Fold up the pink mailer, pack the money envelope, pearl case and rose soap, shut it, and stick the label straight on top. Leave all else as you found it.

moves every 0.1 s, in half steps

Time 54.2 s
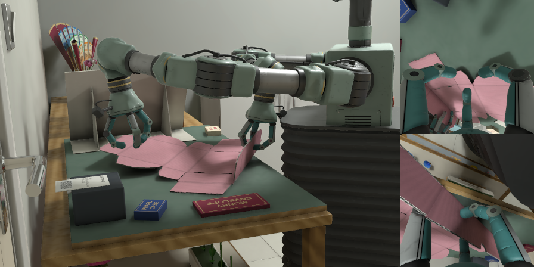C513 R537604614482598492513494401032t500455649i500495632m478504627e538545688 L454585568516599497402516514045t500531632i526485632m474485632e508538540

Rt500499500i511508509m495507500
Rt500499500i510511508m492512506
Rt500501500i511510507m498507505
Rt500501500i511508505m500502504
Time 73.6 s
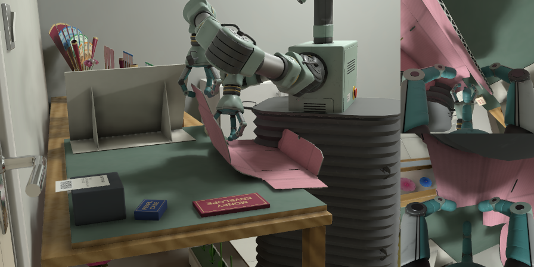C513 R519606662488593465471462412044t500470634i526515632m474515633e533566751 L500562619500600500402500482044t500530633i526485633m474485632e517524556

L477438496
L486458499
hold
Rt500498501
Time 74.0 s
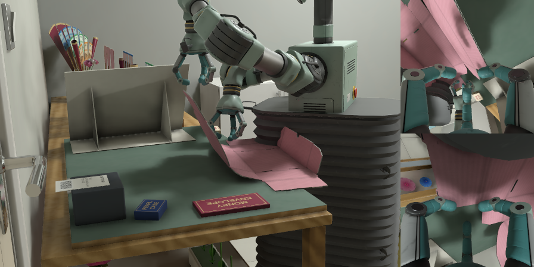C513 R519606662488593465471462412044t500470634i526515632m474515633e533566751 L496553619500600500402500482044t500530633i526485633m474485632e517520558

hold
hold
R504478503498496501500
R506452511501488502500
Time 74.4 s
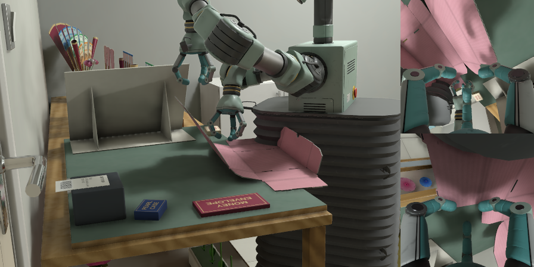C513 R519606662488593465471463412044t500470634i526515632m474515633e533566751 L496553619500600500402500482044t500530633i526485633m474485632e517520558

R511434528506472506500
R519436547514454508500t500501499
R524448560519440510500
R524460564523434508500t500501498
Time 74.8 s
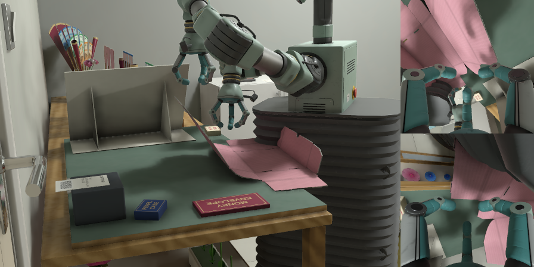C513 R521597668491594468492468406045t500469634i526515632m474515633e533556755 L496553619500600500402500482044t500530633i526485633m474485632e517520558

R525466566523432508500
R525468566524432510500
R528468567524432510500
R528470567524432510500
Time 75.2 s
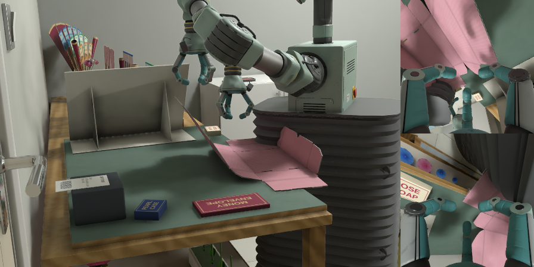C513 R525592679497598479530481407044t500469632i526515632m474515633e535543760 L496553619500600500402500482044t500530633i526485633m474485632e517520558

R528470567525434509500
R527470565524434510500
R526470568524434510500
R526472563523436508500
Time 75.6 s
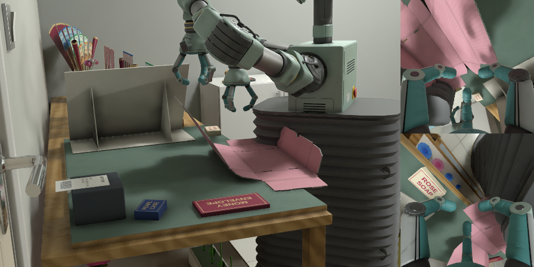C513 R529587690497600491564495423044t500469632i526515632m474515633e540532765 L496553619500600500402500482044t500530633i526485633m474485632e518520558

R519480547517454506500
R512488525511474503500
R505494509
hold
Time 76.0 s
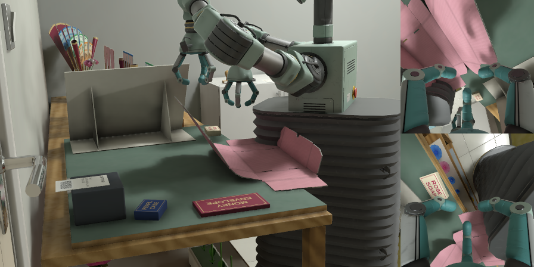C513 R531585697495600498578503437044t500469632i526515632m474515633e542525767 L496553619500600500402500482044t500530633i526485633m474485632e518520558

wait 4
R502498499
hold
hold
B498502500
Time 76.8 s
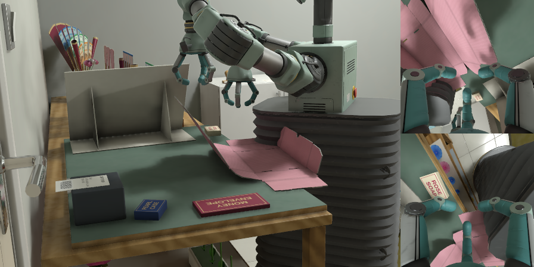C513 R531585696495600498578503437044t500469632i526515632m474515633e542525767 L496553619500600500402500482044t500530633i526485633m474485632e518520558

B493507498
B485514494
B476522490
B468529487
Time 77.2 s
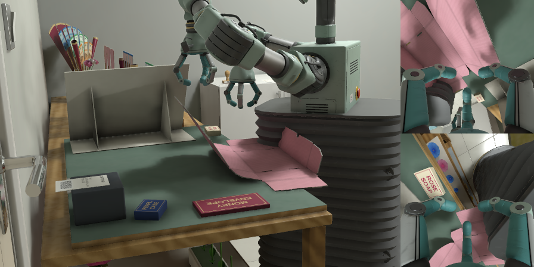C513 R534585691495600498577502436044t500469632i526515632m474515633e546525760 L498553614500600500401500484044t500530633i526485633m474485632e519520552

B462535484
L503498496 B457540482
B453544480
B450547479
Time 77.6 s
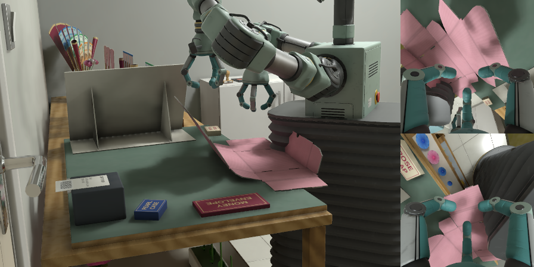C513 R544585672495600499574503433044t500469632i526515632m474515633e560525741 L504553597500600500401500489044t500530633i526485633m474485632e522520534

B449548478
B449548478
B450547478
B452545479
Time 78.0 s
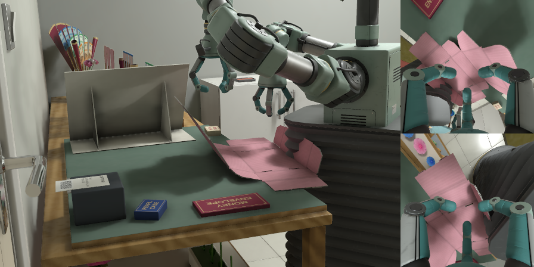C513 R555585649495600499569503428044t500469632i526515632m474515633e575525717 L510553577500600500400500495044t500530633i526485633m474485632e524520513

B456542481
B461537484
B467531486
B474524489
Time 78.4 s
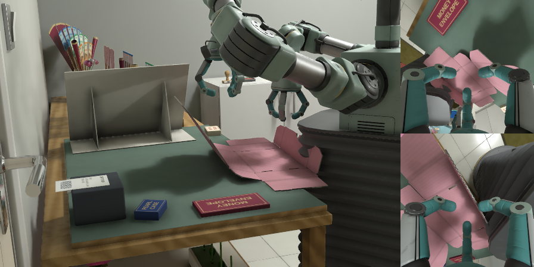C513 R562585630495600500566503425044t500469632i526515632m474515633e586525698 L514553560500600500400500500044t500530633i526485633m474485632e524520497

B481516492
B490509496
hold
hold
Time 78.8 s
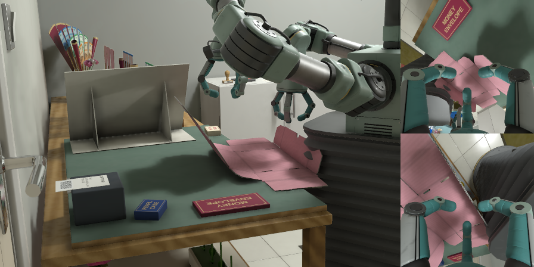C513 R565585625495600499565503424044t500469632i526515632m474515633e589526692 L515553555500600500400500502044t500530633i526485633m474485632e524520492

hold
hold
hold
hold
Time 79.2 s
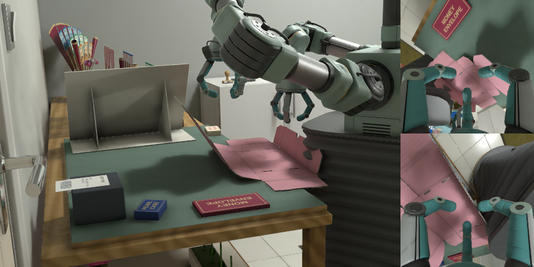C513 R564585625495600499565503424044t500469632i526515632m474515633e589525692 L515553555500600500400500501044t500530633i526485633m474485632e525520491

hold
hold
R511518503
R518536504
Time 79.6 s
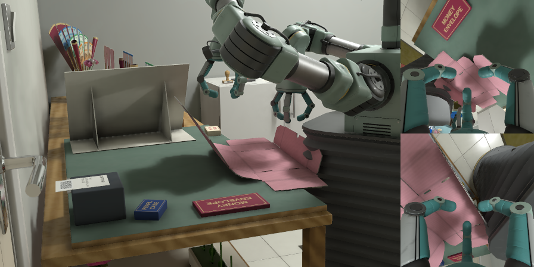C513 R564585625495600499565503424044t500469632i526515632m474515633e589526692 L515553556500600500400500501044t500530633i526485633m474485632e525520491

R515554503500498500500
R505558502
R496560500
R490562499
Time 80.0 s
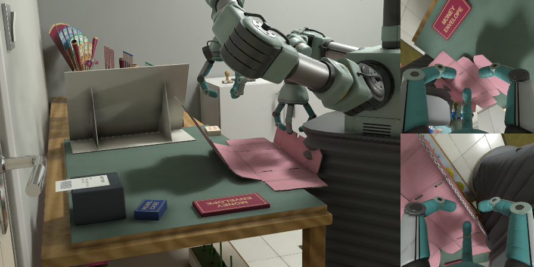C513 R566595625495600499565503424044t500469632i526515632m474515633e588532693 L515553555500600500400500501044t500530633i526485633m474485632e525520491

R490564499
R492560498
R496542497
R499522498
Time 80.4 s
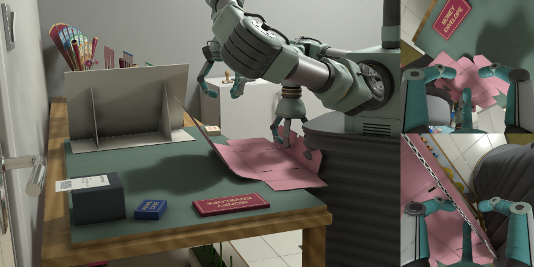C513 R564605625495600499565502424044t500469632i526515632m474515633e586539692 L515553555500600500400500501044t500530633i526485633m474485632e525520491

hold
hold
hold
Rt500508501i494497503m506497503
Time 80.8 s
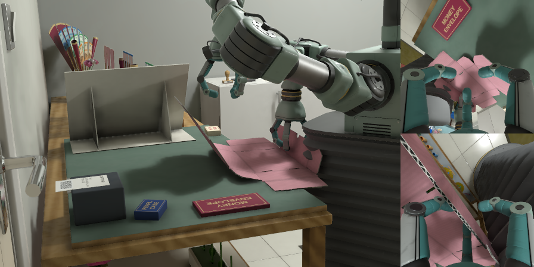C513 R564606625495600499565503424044t500470632i526515633m474515633e586540692 L515553555500600500400500501044t500530633i526485633m474485632e525520491

Rt500511501
Ri494497502m506497502
Rt500504500i494497502m505498502
Rt500501501i494496502m502499503
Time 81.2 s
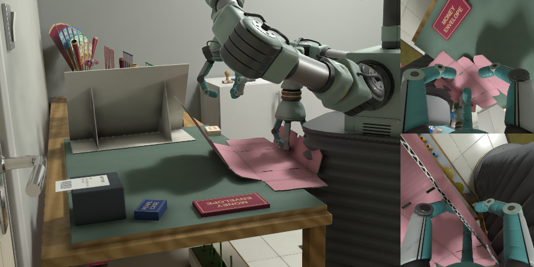C513 R564606625495600499565503424028t500480633i520512636m480512636e586540692 L515553555500600500400500501044t500530633i526485633m474485632e525520491

Rt500500501i494496502m500500503
Rt500499501i494496501m498501503
Rt500499501i494497501m497501503
Rt500499501i494497501m497501503
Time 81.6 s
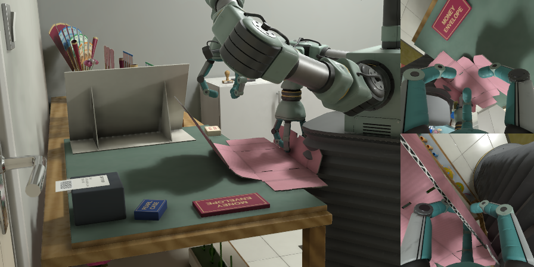C513 R564606625495600499565503424024t500479635i512507638m478512641e586540692 L515553555500600500400500501044t500530633i526485633m474485632e525520491

Rt500499502i494496501m497501504
Ri493496499m497502503
Ri492495498m497502503
Rt500500501i491495497m496502503
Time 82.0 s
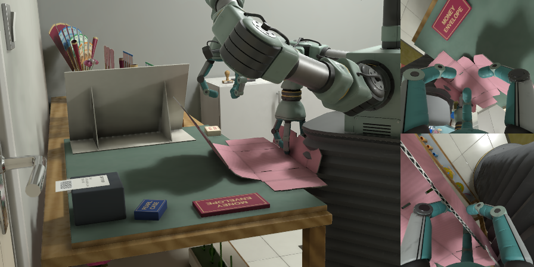C513 R564606625495600499565503424022t500478637i505503639m474515645e586540692 L515553555500600500400500501044t500530633i526485633m474485632e525520491

Rt500499501i491495496
R496494500t500497504i490495495 L484498513499498503500
R482490501t500493508 L449498540499494507500
R467488502498498501500t500496507 L418498566500490512500
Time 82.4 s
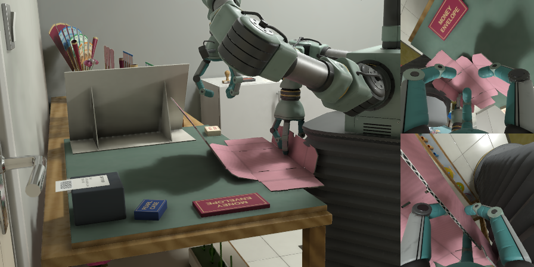C513 R562605625495600500565503424025t500474643i502501639m472516647e585539692 L511553559498600500400498500044t500530633i526485633m474485632e524519493

R455490502t500498505 L397498582499486514500
R448494501t500496505m501501500 L392498587499486514500
R446496498500498500500 L392496585499486514500
R445498496 L393496584500486516500
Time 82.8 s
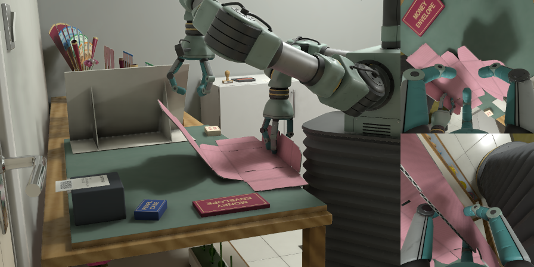C513 R553604625495600499566502425027t500469649i500500638m471515647e584539690 L492553573491600498401491492044t500530633i526485633m474485632e517514507

R445498496t500497497 L392496585500486516500
R446498498501498502500t500493496m502502500 L392496585500486516500
R445498500t500493496m503502500 L392496587498486517500
R447500499500496500500t500496497 L392498587498486517500
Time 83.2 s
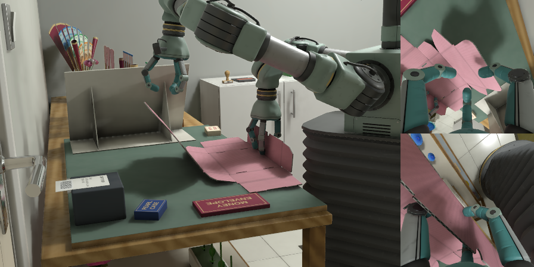C513 R544604624495600499567503426031t500463645i499499637m472516647e581538686 L474553587483599496403483484044t500530633i526485633m474485632e512510524

R446504498t500502499m504502500 L392498585498486517500
R457506496t500506500 L411498570499488514500
R474504498 L444496544
hold
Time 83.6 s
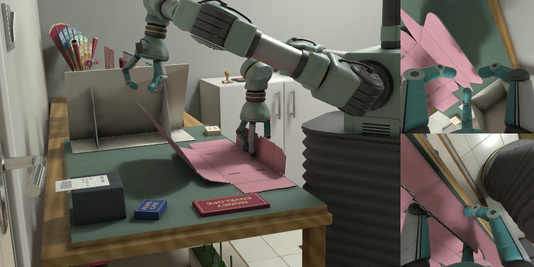C513 R537606624496600499568502427029t500465645i500501638m473518647e579539683 L460553597477597494405477478044t500530633i526485633m474485632e510510541

Rm498497499
Rm497495499
Rm497494498
R503500501t500502500m499499500 L502500499
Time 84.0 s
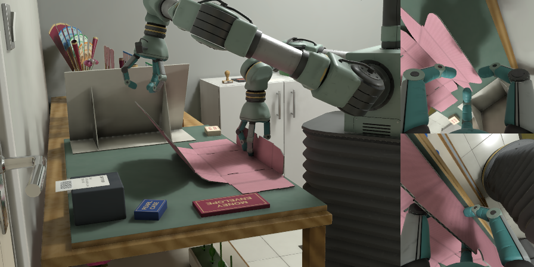C513 R537605624495600499568502427029t500466645i499501638m470512646e579539683 L460553597477597494405476478044t500530633i526485633m474485632e510510542

R503506501m501502501 L497520495500498500500
R503510501m502503501 L493540488500494500500
R502516499 L488558482500490500500
R502518499 L487562480500490500500
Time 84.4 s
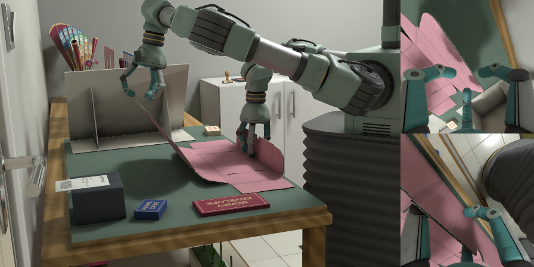C513 R537606624495600499568503427029t500465645i499500637m472515646e579539683 L458560595477597493406476475044t500530633i526485633m474485632e508513540

R503518501500500500500m501502500 L491546487
Rm500503502 L496526493
Rm500505503 L505518502
R504514503m501504503 L516522505
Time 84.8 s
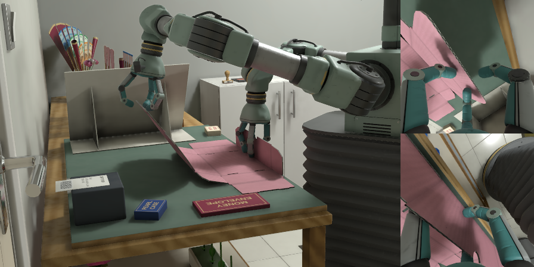C513 R537607624494600498568503427029t500466645i498500636m473515645e579540683 L457566594477597493407476473044t500530633i526485633m474485632e507517539

Rm502504503 L523532508
Rm502505503 L522536506501500502500
L504548500499500507500
L484558495498500513500
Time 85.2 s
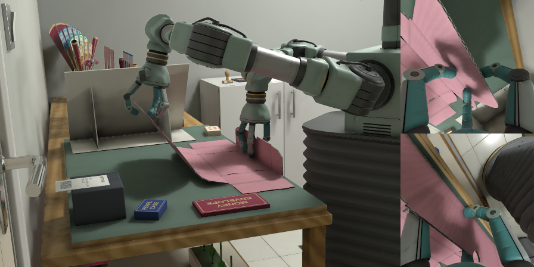C513 R537606624494600497568502427028t500466645i499500637m474515646e579540683 L459572595475597493407474473044t500530633i526485633m474485632e506520537

L467570491495500516500
L459572488494500519500
L462576489494500522500
L466576489493500524500
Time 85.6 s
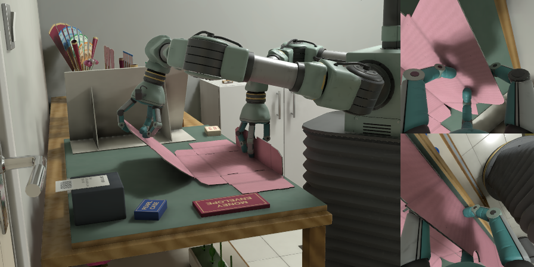C513 R537606624494600497568502427028t500466645i499500637m474515646e579540684 L452585593465593490411463474045t500531633i526485632m474485632e504527535

L473576492491500530500
L477574492489500538500t500498499
L485574494486500544500i501500501m499500501
L492570498486500549500
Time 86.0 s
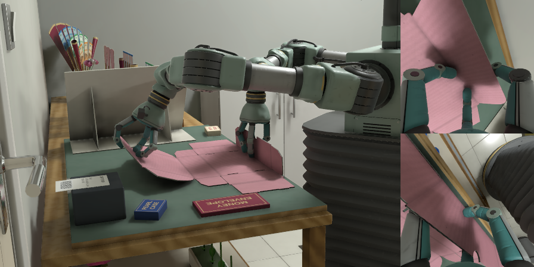C513 R537606624494600497568502427028t500466645i499500637m474515646e579540684 L448597591446583484420444477045t500533634i525485632m474485632e502534535

L497566499485500552500t500496498e492528532
L502558499486500549500t500495498m499500502e492528536
L504540500489500538500
Lt500495497i502500501
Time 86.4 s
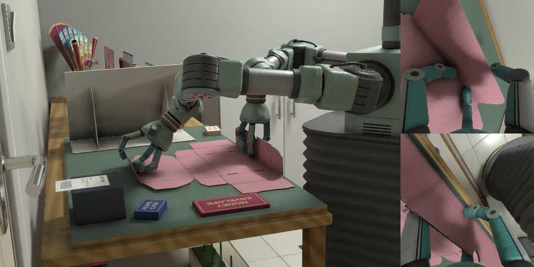C513 R537606624494600497568502427028t500466645i499500637m474515646e579540684 L447605591428566479436425481044t500530633i526486633m474485633e501538539

L503506501t500496497
L503496501500500500500
L507470501505500479500
L515440503510498460500
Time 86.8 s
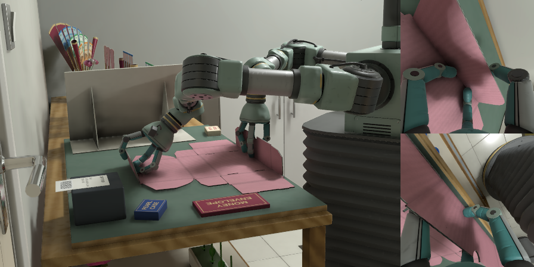C513 R537606624494600497568502427028t500466645i499500637m474515646e579540684 L447604591431569480434428481044t500530632i527486633m474485633e501538539

L523414505516498446500i500499500m499499501
L533404509517500440500
L544398514518502442500t500498499m500499500
L555392520517502443500t500499499m500500499
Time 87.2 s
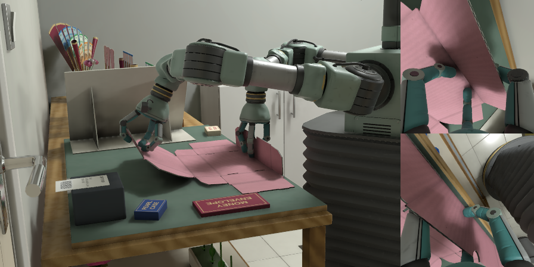C513 R537606624494600497568502427028t500466645i499500637m474515646e579540684 L453589593457589487414455475043t500528631i527485633m473485634e503530535

L562392521516500446500i499500500
L559394520516500450500t500502501
L547394515513500461500t500502502
L533392509508500473500t500502502
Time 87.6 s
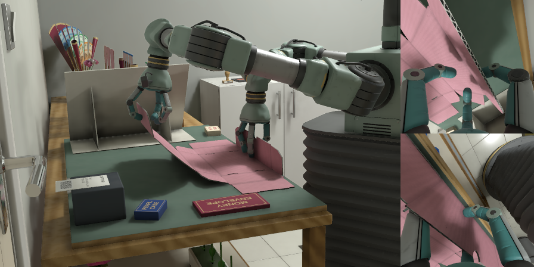C513 R537606624494600497568502427028t500466645i499500637m474515646e579540684 L463573596482598495406482472044t500530632i526485633m473485633e505522536

L522382506506500481500
L517382506504500486500
L512410505
L508450502
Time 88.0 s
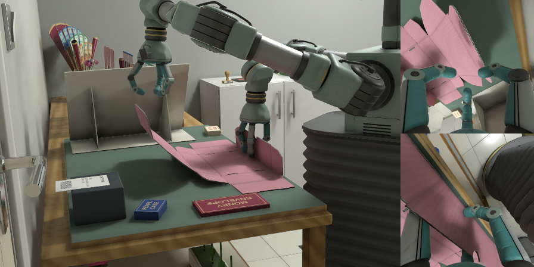C513 R537606624494600497568502427028t500466645i499500637m474515646e579540684 L465555597490599497405489472044t500530633i526485633m473485633e509512540

hold
hold
hold
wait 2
L470506496497500504500
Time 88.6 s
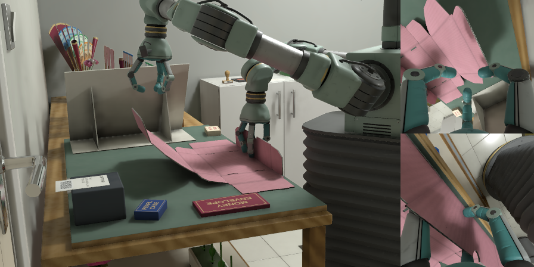C513 R537606624494600497568502427028t500466645i499500637m474515646e579540684 L465555597490599497405489472044t500530633i526485633m473485633e509511541

L438516491498500508500
L411524487496500514500
L405526486496500514500
L420530487495502512500
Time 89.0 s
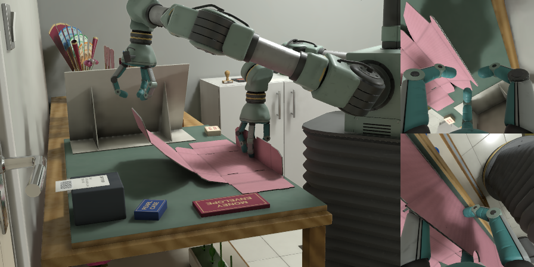C513 R537606624494600497568502427028t500466645i499500637m474515646e579540684 L451558595484599495405483473044t500530633i526485633m473485633e508513545

L441538489498500508500
L467560493499500503500
L488572500503500496500
L514544504505500488500
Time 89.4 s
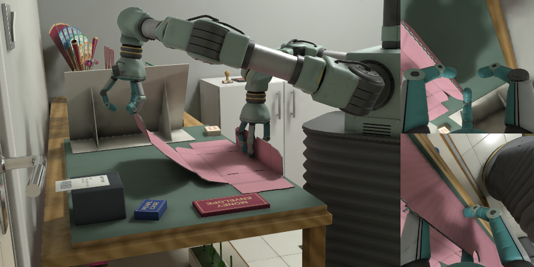C513 R537606624494600497568502427028t500466645i499500637m474515646e579540684 L445568593483598495405482473044t500530633i526485633m473485633e506519548

L536498512506500483500
L555464517506500478500m501499500
L565454519507500476500i500499500
L568458520507500476500
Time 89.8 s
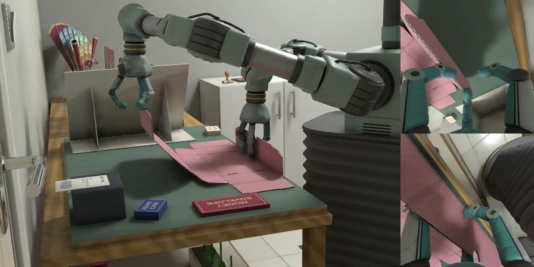C513 R537606624494600497568502427028t500466645i499500637m474515646e579540684 L454564596495600499404495472044t500530633i526485633m474485632e506518548

L571462520507500476500
L573468521507500476500
L571478520507500476500i501499500
L543506511508500473500
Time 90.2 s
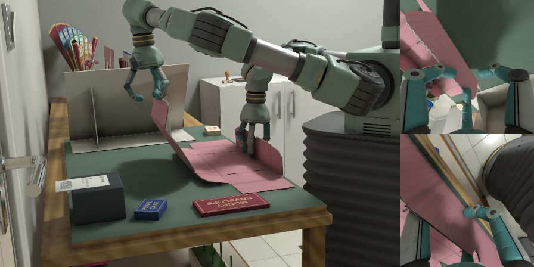C513 R537606624494600497568502427028t500466645i499500637m474515646e579540684 L465560599509600503404510473044t500530633i526485632m474485632e507515547

L510538501509500470500
L488562495509500467500
L485572497509500467500m499500501
L497574499508500468500i500499501
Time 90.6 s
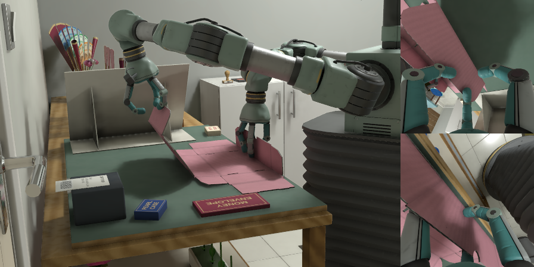C513 R537606624494600497568502427028t500466645i499500637m474515646e579540684 L465569599527596508408528474044t500530633i526485632m474485633e505521552

L511572503509500470500
L527556508507500476500
L543538511507500480500
L559518516506500485500m500499500
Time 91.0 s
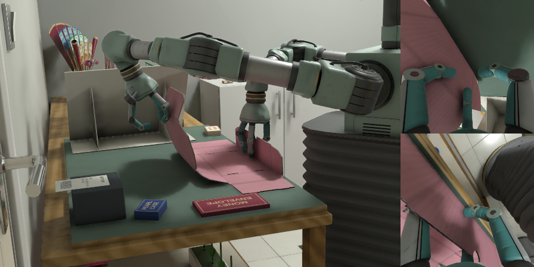C513 R537606624494600497568502427028t500466645i499500637m474515646e579540684 L469578601541591512413542475045t500530633i526485633m473485633e503529554

L566510516503500489500
L562510518502500492500
L552518515
L535538510
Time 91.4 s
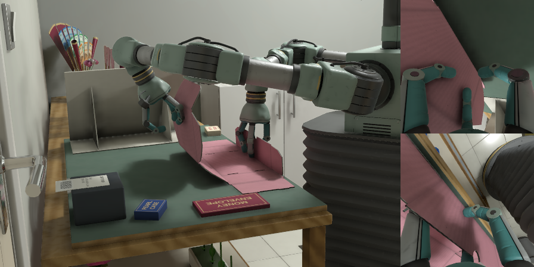C513 R537606624494600497568502427028t500466645i499500637m474515646e579540684 L479580603545589513415546476045t500530633i526484633m474484633e502531546

L522558506
L513572502
L510570501i500500499
L518540504
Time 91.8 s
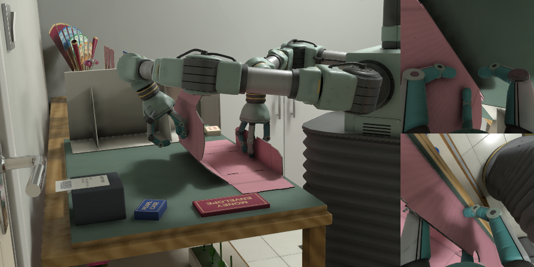C513 R537606624494600497568502427028t500466645i499500637m474515646e579540684 L480591603545588513415547476044t500530633i526485633m474485633e501537543

L530504509
L541480512500500500500m500500499
L546474513
L549476514
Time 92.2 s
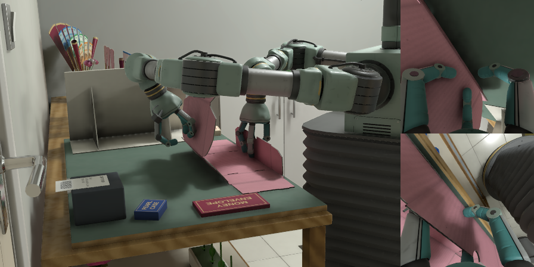C513 R537606624494600497568502427028t500466645i499500637m474515646e579540684 L486589605545588513415547476044t500530633i526485632m474485632e501538541

L552480515
L552484515i500499501
L552492515m500500501
L548506512
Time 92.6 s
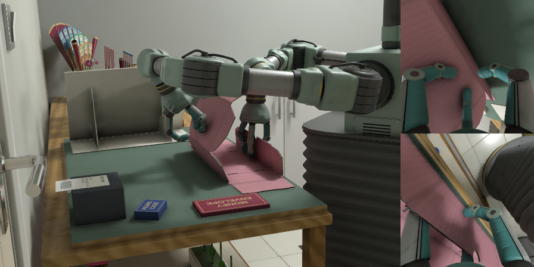C513 R537606624494600497568502427028t500466645i499500637m474515646e579540684 L494587607545588513415547476044t500530633i526486632m474485632e501538538

L543522513
L535536510
L530546509
L530560509m500497503
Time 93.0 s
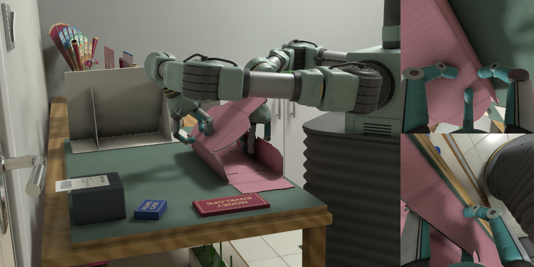C513 R537607624491600496568503427028t500466645i499500637m474515647e580541685 L499591609545588514415547476042t500530633i526488630m474488630e501540537

L533566509i501495505m499495504
L534564508i501495505m499496505
L542566509i501495507m498495506
L540564510i501494510m498494509
